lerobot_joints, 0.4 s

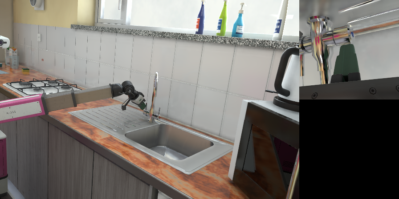R joints -60 103 137 192 16 -61 -22, 388 859 988, 13 69 -71, -98 18 0, 0. Camera 1486 -306 1430, -65 72 -24, 72 68 10
{"j1.pos": -59.8, "j2.pos": 103.3, "j3.pos": 137.3, "j4.pos": 192.3, "j5.pos": 15.8, "j6.pos": -61.1, "j7.pos": -21.8, "grip.pos": 0}

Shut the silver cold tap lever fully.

{"j1.pos": -59.3, "j2.pos": 104.1, "j3.pos": 129.5, "j4.pos": 184.2, "j5.pos": 15.5, "j6.pos": -60.0, "j7.pos": -20.9, "grip.pos": 0}
